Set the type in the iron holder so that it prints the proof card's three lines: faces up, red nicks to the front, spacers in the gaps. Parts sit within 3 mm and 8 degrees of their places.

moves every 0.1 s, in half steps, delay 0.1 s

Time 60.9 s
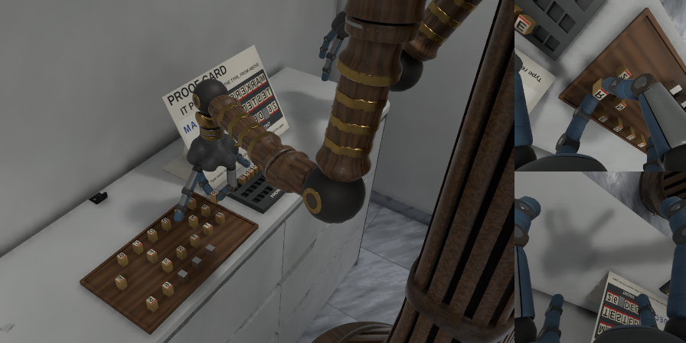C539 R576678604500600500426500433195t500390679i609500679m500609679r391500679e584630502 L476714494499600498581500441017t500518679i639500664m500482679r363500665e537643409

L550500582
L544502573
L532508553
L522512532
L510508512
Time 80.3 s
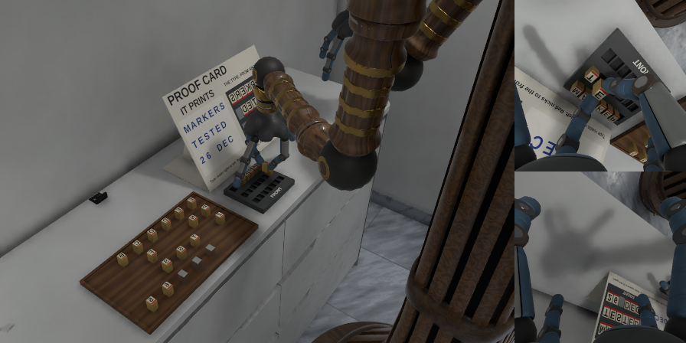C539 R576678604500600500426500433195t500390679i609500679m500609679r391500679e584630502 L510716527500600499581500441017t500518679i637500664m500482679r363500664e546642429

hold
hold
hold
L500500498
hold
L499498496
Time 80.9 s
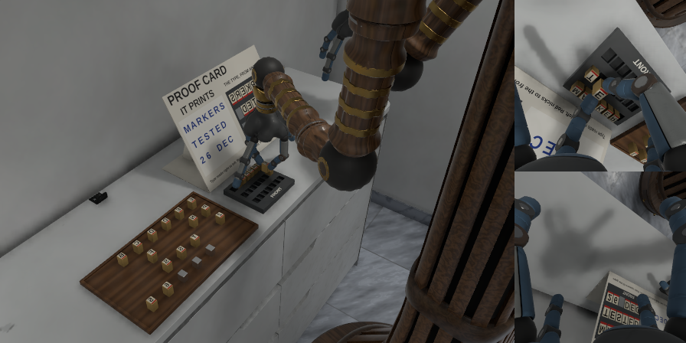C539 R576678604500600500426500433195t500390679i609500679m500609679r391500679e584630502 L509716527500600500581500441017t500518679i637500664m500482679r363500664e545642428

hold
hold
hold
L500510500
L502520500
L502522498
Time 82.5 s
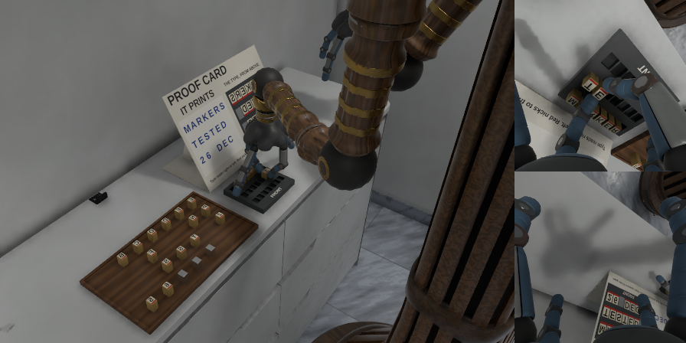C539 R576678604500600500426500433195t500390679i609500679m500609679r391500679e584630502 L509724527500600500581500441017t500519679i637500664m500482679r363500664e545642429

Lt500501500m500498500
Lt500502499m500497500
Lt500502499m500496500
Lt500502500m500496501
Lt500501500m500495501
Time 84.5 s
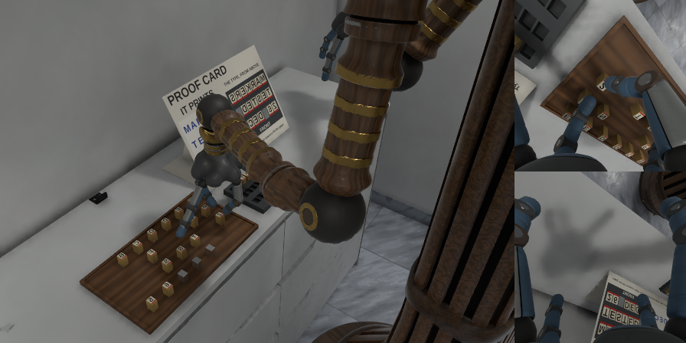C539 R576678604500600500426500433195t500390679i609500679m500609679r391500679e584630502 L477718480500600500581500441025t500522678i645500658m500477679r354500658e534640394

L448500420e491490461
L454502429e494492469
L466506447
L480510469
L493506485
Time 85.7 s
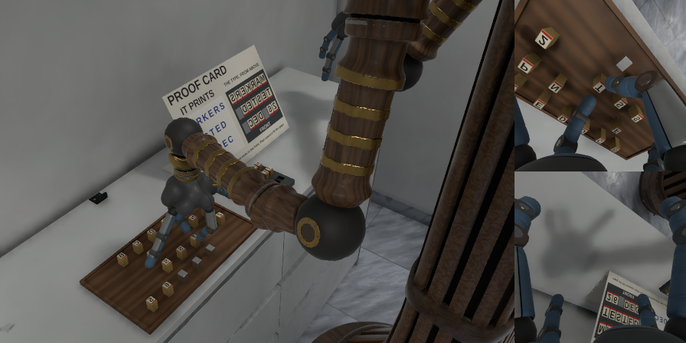C539 R575678604500600500426500433195t500390679i609500679m500609679r391500679e584630502 L464720460500600500581500441025t500522678i645500658m500477679r354500658e531637382

hold
L504510499
L506520499
L504518499
L502512500
L504506499
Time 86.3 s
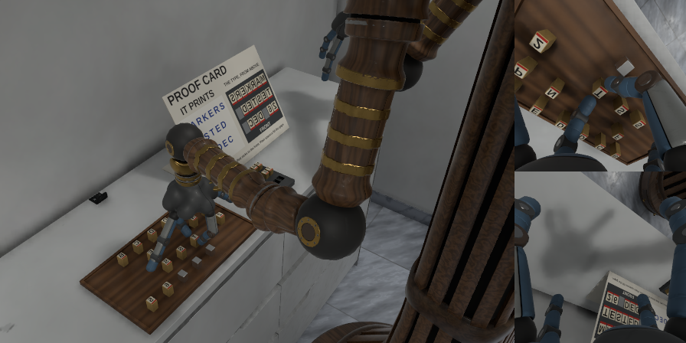C539 R575678604500600500426500433195t500390679i609500679m500609679r391500679e584630502 L464723460500600500581500441025t500522678i645500658m500477679r354500658e532637382

hold
L502498500
Lt500498501m500504500
Lt500496501m500506500
Lt500495500
Lt500498499m500504498
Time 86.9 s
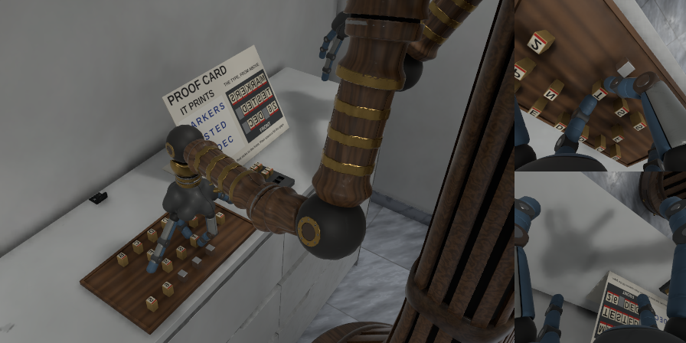C539 R575678604500600500426500433195t500390679i609500679m500609679r391500679e584630502 L464724460500600500581500441020t500520679i645500658m500480679r354500658e532637382

L502496500t500497498i497500503m500504497r502500501
L502480500i495500504m500505498r503500503
L507462503i494500505m500504499r503500502
L521454523t500497499i495500504
L535454546i496500503r499500499e498506521
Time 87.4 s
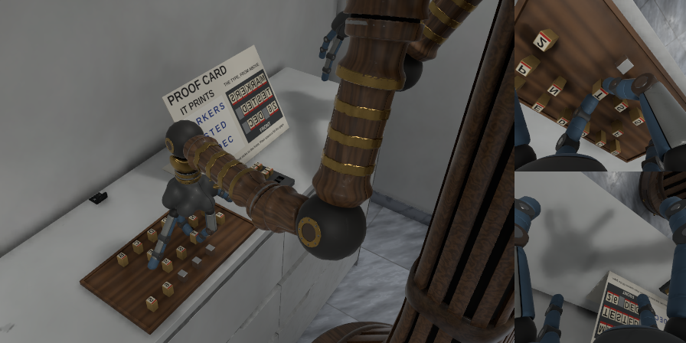C539 R575678604500600500426500433195t500390679i609500679m500609679r391500679e584630502 L464720461500600500581500441017t500519679i641500662m500482679r360500663e532637382

L550470570e499510539
L559490587e506514554
L564498592e510516563
L566498589e512514565
L564498590e514514566
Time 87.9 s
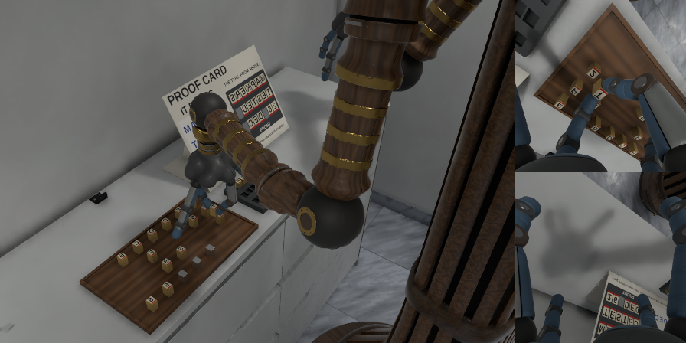C539 R575678604500600500426500433195t500390679i609500679m500609679r391500679e584630502 L477714480500600500581500441017t500518679i637500664m500482679r362500665e533640392

L564498590e518512572
L563498588
L563498588
L561500584
L555502577
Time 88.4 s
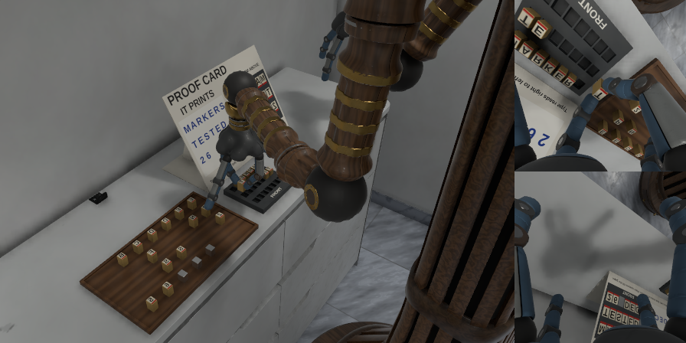C539 R576678604500600500426500433195t500390679i609500679m500609679r391500679e584630502 L494714505500600500581500441017t500518679i637500664m500482679r362500665e538643410

L541508555
L524512532
L510508512
hold
L502498498
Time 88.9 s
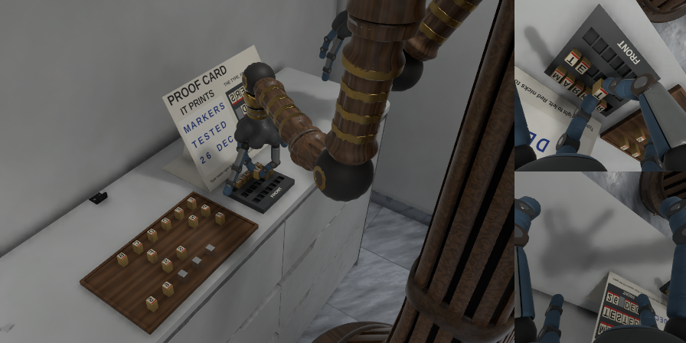C539 R576678604500600500426500433195t500390679i609500679m500609679r391500679e584630502 L503716519500600499581500441017t500518679i637500664m500482679r362500665e543643422

L502498498
L502500498
L500510498
L500520498
L502522498
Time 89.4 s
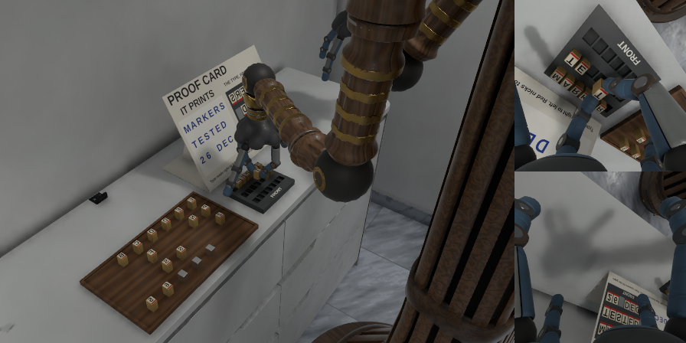C539 R576678604500600500426500433195t500390679i609500679m500609679r391500679e584630502 L503717519500600500581500441017t500518679i637500664m500482679r362500665e543643422

L502518500
L502514498
L500510498
hold
L502500498
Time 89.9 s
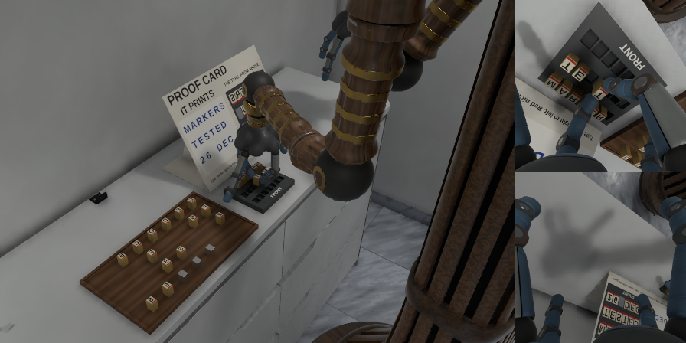C539 R576678604500600500426500433195t500390679i609500679m500609679r391500679e584630502 L503722519500600500581500441017t500518679i637500664m500482679r362500665e543643422

hold
hold
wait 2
L500500498
hold
hold
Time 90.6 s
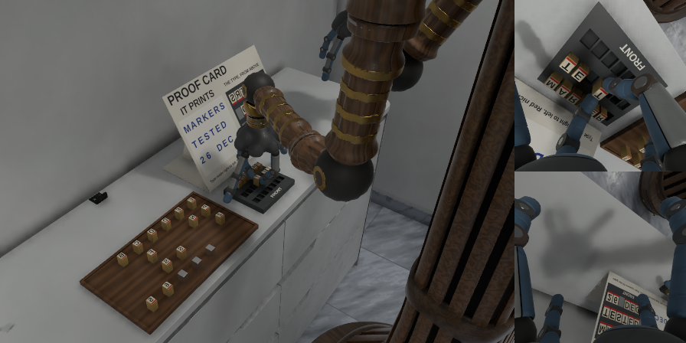C539 R576678604500600500426500433195t500390679i609500679m500609679r391500679e584630502 L503723518500600500581500441017t500518679i637500664m500482679r362500665e543643422

hold
L502502498
L502506498t500498499r498500498
Lt500499500m500501500r499500499
L502500498t500501500m500499500r499500500
Lm500498500
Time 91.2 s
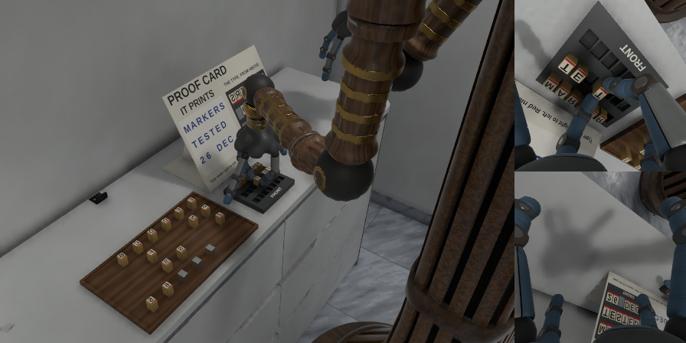C539 R576678604500600500426500433195t500390679i609500679m500609679r391500679e584630502 L503724518500600500581500441017t500519679i637500664m500483679r364500666e543643422

Lt500502499m500497500
Lt500502499m500496500r499500500
Lt500503500m500494501r499500500
Lt500502500m500493501
L500496498t500501500m500493502
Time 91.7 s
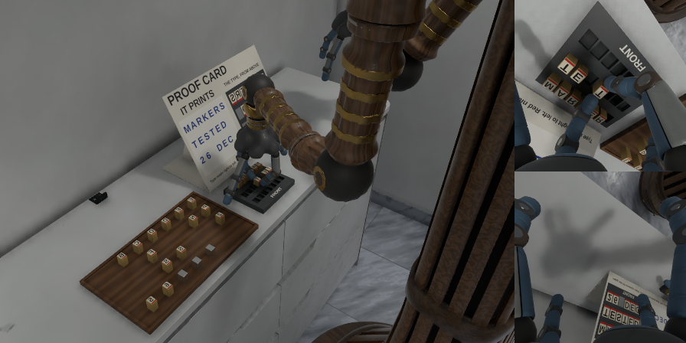C539 R576678604500600500426500433195t500390679i609500679m500609679r391500679e584630502 L503724518500600500581500441021t500522679i637500664m500482678r362500665e543643422

L500482498m500493503
L491468494m500493503
L461472479i502500499m500498501r498500499
L430482462t500499500i505500496m500502499r495500496
L412492451i506500495m500503499r494500495
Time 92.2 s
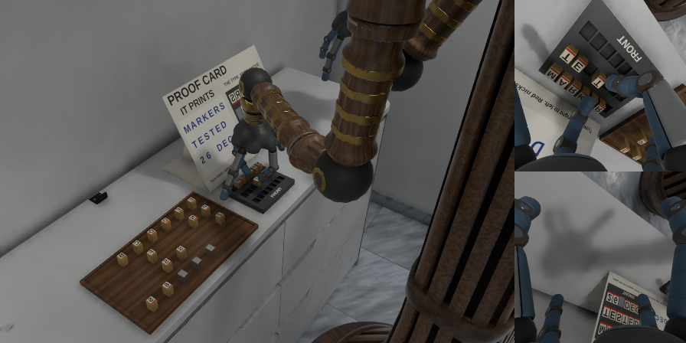C539 R576678604500600500426500433195t500390679i609500679m500609679r391500679e584630502 L499719517500600500581500441029t500523679i638500664m500474680r362500664e542643421

L405496449i506500495m500503499r495500495
L403498447r496500496
L403498449r497500497
L410500452i501500499r495500496
L419502456
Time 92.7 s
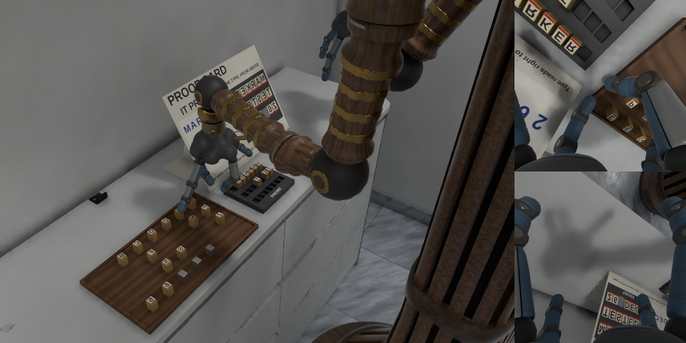C539 R576678604500600500426500433195t500390679i609500679m500609679r391500679e584630502 L473718503501600500581500441025t500522679i645500658m500477679r359500662e541643424

L439506469e500494543
L462510481
L486506490
hold
hold
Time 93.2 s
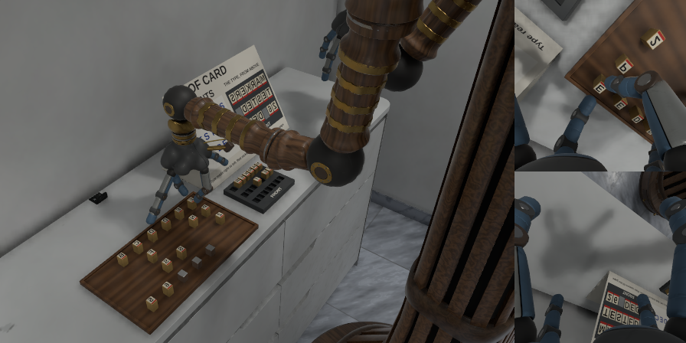C539 R576678604500600500426500433195t500390679i609500679m500609679r391500679e584630502 L458720495501600500581500441025t500522679i646500658m500477679r354500658e540642431

L502500500
hold
L502510500
L502520500
L504518499
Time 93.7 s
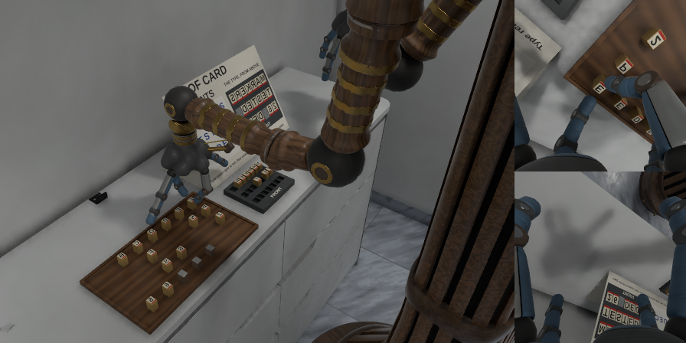C539 R576678604500600500426500433195t500390679i609500679m500609679r391500679e584629502 L458721495500600500581500441025t500522679i646500658m500477679r354500657e540642431

L504512497
L502506498
hold
hold
Lt500497500m500503500
Lt500495500m500506500
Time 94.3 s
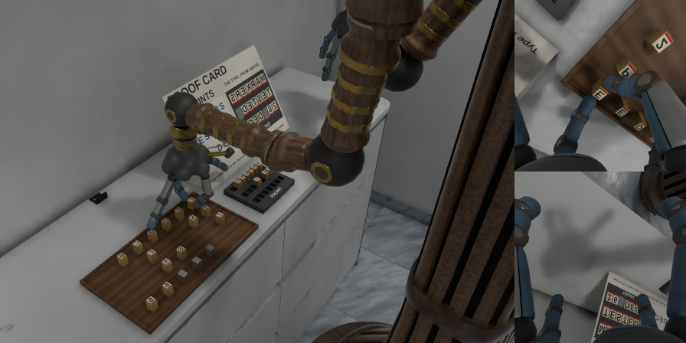C539 R576678604500600500426500433195t500390679i609500679m500609679r391500679e584630502 L458724495500600500581500441025t500522679i646500658m500477679r354500657e540641431

Lt500495500
Lt500498499i499500501m500504498r501500501
L502496498t500498499i496500504m500504498r503500502
L502482498t500497499i494500505m500505498r504500503
L506464501t500496499i494500505m500504499r504500503
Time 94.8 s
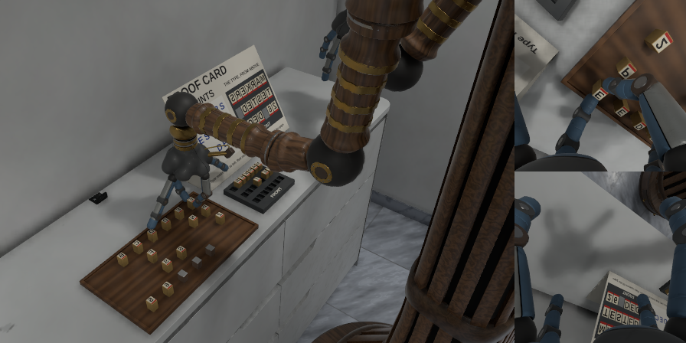C539 R576678604500600500426500433195t500390679i609500679m500609679r391500679e584630502 L458724495500600500581500441017t500519679i645500658m500482679r355500659e540642431

L528452511i497500502r505500504
L555452522i497500502m500504498r505500504
L580470534
L595490541
L602500544
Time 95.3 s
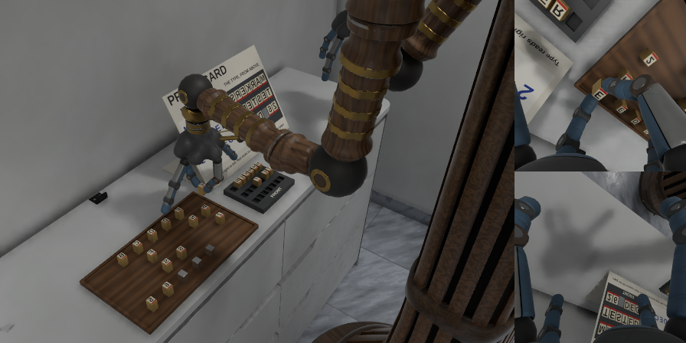C539 R576678604500600500426500433195t500390679i609500679m500609679r391500679e584629502 L469714500499600500581501441016t500518679i638500664m500482680r362500664e541642423

L602500544
L600502542
L589504538
L564508529
L542512517
